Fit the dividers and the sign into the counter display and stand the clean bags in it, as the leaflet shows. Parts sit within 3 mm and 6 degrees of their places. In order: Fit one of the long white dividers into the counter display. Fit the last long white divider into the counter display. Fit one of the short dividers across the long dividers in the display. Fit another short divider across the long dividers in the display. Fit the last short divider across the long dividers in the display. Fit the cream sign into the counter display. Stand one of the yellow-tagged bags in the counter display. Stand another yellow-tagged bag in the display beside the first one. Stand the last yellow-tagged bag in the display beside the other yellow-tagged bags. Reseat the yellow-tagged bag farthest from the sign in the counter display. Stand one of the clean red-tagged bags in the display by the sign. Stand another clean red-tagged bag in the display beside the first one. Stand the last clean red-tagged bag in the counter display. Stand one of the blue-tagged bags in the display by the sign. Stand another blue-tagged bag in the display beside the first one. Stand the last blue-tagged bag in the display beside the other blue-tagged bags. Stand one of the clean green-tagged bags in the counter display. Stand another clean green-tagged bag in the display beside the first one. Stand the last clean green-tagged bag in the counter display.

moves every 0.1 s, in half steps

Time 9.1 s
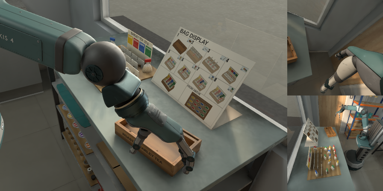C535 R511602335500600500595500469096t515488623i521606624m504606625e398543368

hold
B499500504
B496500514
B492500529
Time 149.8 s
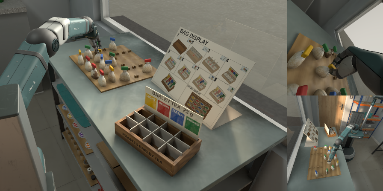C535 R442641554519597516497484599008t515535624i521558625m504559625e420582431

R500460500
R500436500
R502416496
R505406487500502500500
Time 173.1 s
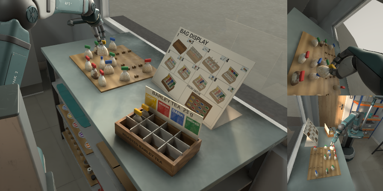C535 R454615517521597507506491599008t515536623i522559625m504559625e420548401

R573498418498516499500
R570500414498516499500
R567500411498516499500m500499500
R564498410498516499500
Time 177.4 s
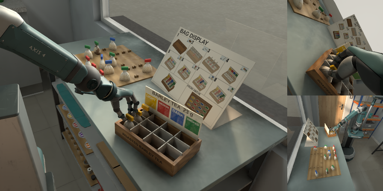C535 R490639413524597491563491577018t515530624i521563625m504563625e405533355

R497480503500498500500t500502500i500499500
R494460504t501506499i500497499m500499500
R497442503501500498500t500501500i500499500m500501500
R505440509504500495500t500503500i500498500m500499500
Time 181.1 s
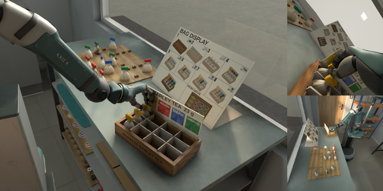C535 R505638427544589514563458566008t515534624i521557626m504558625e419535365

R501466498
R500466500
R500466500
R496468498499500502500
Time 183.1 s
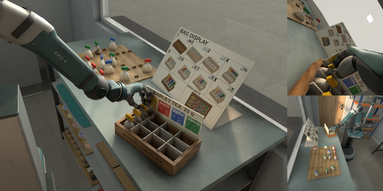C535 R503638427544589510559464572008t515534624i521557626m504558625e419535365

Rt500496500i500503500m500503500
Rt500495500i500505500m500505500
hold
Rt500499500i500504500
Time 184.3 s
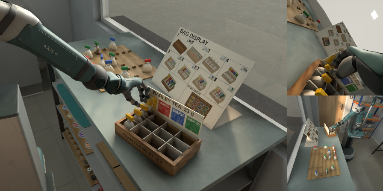C535 R500633425538592506561470573012t515534624i521561625m504562625e411534359

R492472477484506528500
R492480482486506522500
R496486488491504516500
R499492493
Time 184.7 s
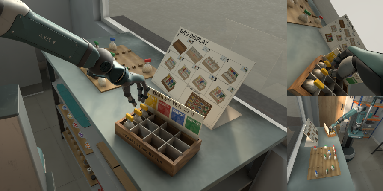C535 R498628421521598495568489572015t515532624i521561626m504562625e408533357

R499498497
hold
hold
R502514501
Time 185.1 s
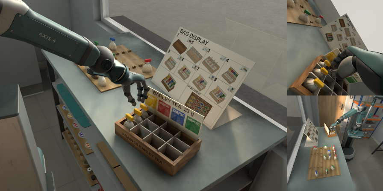C535 R498627420519598494569491572015t515532624i521561626m504562625e408533357

R504528500
R506540500
R504546500
R502538501
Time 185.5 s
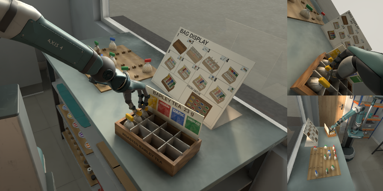C535 R499635420519598494569491572015t515532624i521561626m504562625e412534360

R502524501
R500512500
hold
hold
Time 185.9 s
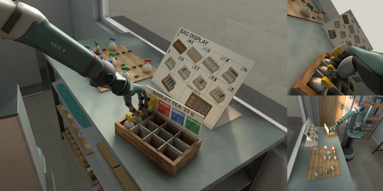C535 R499638420520598494569490572015t515532624i521561626m504562625e414534361

Rt500504500i500495500m500496500
hold
Ri500494499m500496500
Rt500499500i500494499m500495500
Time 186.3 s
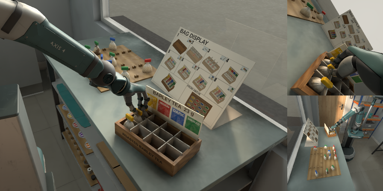C535 R499638420520598494569490572009t515534624i521557626m504559625e414534361

Rt500499500i500499500m500501500
Rt500505499i500498500m500500499
Rt501511497i500497498
Rt501513496i500494497m500498499
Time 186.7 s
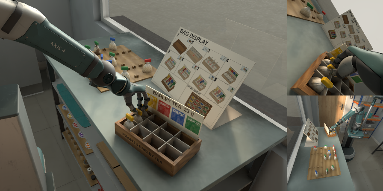C535 R499638420520598494569490572008t515535624i521556625m504559625e414534361

Rt501510497m500497499
Rm500496499
Ri499493498
hold
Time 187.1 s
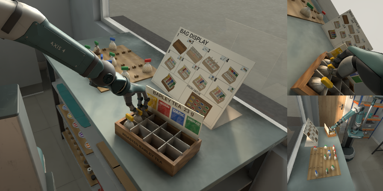C535 R499638420520598494569490572007t515535624i521556625m504558625e414534361

hold
R498490499
R498478499
R500470500t501508498i500494498m500498499
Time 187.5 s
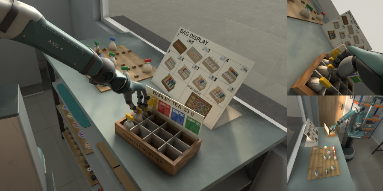C535 R499635420519598494569491572007t515535624i521556625m504558625e413534360

R500468500t501506498i500495498
R500468500
R500468500
R496466498499500502500m501499500
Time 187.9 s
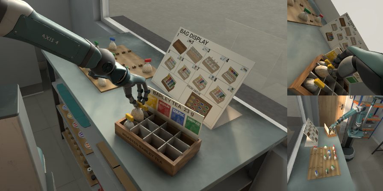C535 R499628420519598494569491572007t515534624i521556625m504558625e409533358

R494466498
R496478500
hold
hold
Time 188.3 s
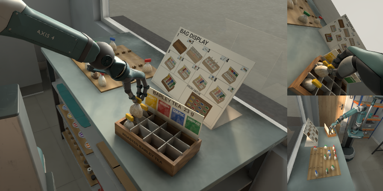C535 R498625420519598494569491572008t515535624i521556625m505558625e407533356

hold
R502504496502504501500
R505512493504508502500
R505526493506508502500
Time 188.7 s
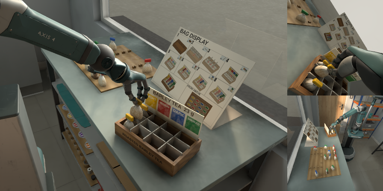C535 R498626419518598495571491569008t515535624i521556625m505558625e407533356

R504538495506508500500
R502544496
R502544496
R501536498
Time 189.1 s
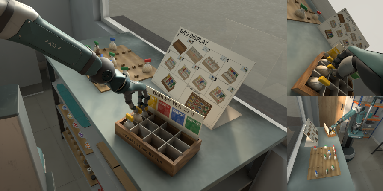C535 R499635419517598497573489567008t515535624i521556625m505558625e411534359

R501526498t501505499i499497499
R500514500t500502500i500499500m500499500
R500504500t500499500i500501500m500501500
Rt500497500i500503500m500504500
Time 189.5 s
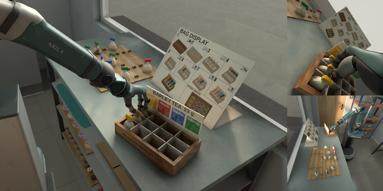C535 R499638419518598497573489567009t515534624i521557625m505559625e413534360

Rt500496500i500504500m500505500
hold
Ri500504500
Ri500503500
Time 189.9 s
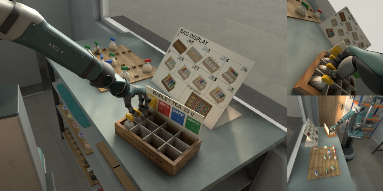C535 R499638418517598497573489567017t515530624i521561625m505563625e413534360

Ri500503500
hold
hold
R496482498t500503500i500498500m500499500
R491466496498498499500t501507499i500495499m500498500
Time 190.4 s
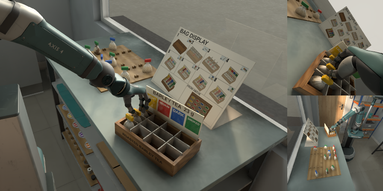C535 R499638418517598497573489567018t515530624i521564625m505563625e412534360

R478460486496494498500t500502500i500499500m500499500
R468462478494492498500t500499500
R467468475494492498500i500501501
R472478478494494498500
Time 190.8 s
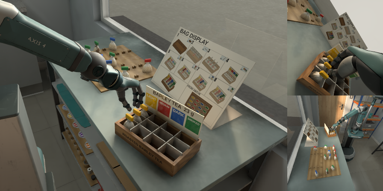C535 R494629415519598495570490570014t515533624i521562625m505562625e402533353

R484490487
R493498495497498501500
hold
hold
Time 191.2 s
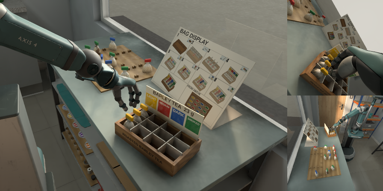C535 R491627413520598493568491572015t515532624i521562626m505562625e399534351

R502512501
R503528499
R504540500
R504544500499500497500
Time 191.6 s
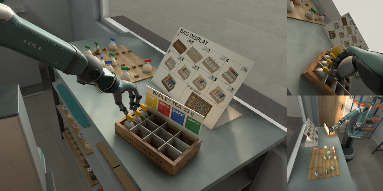C535 R491632413520598492569491572015t515532624i521562626m505562625e402533353

R503536499
R501524498
R500512500500500500500
hold
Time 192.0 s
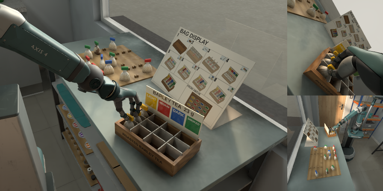C535 R492638412521597492568491573015t515532624i521562626m505562625e406533356

hold
Rt500504500i500493499m500495500
hold
Rt500504500
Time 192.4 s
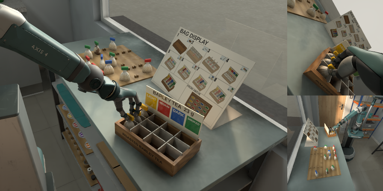C535 R492638412521597492568491573009t515534624i521557625m505559625e406533356

Rt500499500i499500500m500495500
Rt500502500i500499500m500499500
Rt501507498i500496499m500499499
Rt501512497i500493498m500499499
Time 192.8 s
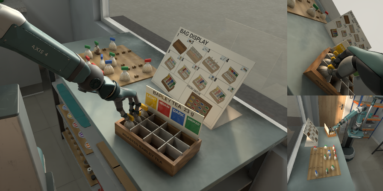C535 R492638413521597492568491573009t515533625i521557626m505557626e406533356

Rt501511496m500498498
Rt501511496i499492497m500496498
Rt501510497
hold
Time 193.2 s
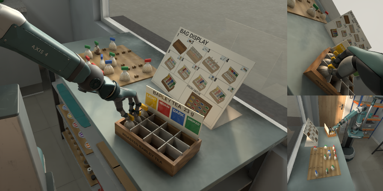C535 R492638413521597492568491573007t515535624i521556625m504557625e406533356

hold
R498488499
R498476499
R499470497
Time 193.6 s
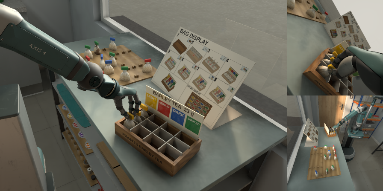C535 R491636412521597492568491573007t515535624i521556625m504557625e404533354

R501470498
R502468501
R500468500
R497468501499500502500
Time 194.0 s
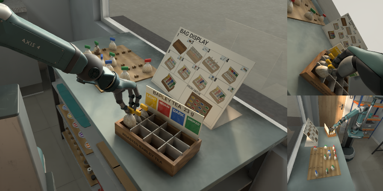C535 R491629412521597492568491573007t515535624i521556625m504557625e400534352

R497468503498500504500
R499480502
hold
hold
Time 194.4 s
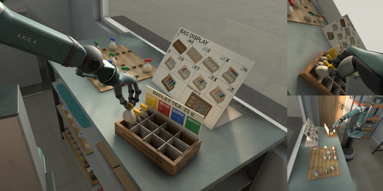C535 R491625412519598492568493573007t515535624i521556625m504557625e398534351

hold
R502516501501504503500
R504534502502506505500
R502546501502504505500
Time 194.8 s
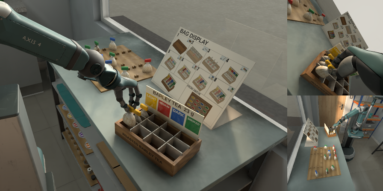C535 R492630413517598492570494571007t515535624i521556625m504557625e401534352

R500550500501502503500
R500546500
R500536500t501508498i500495498m500498499
R500520500t500503500i500498500m500499500
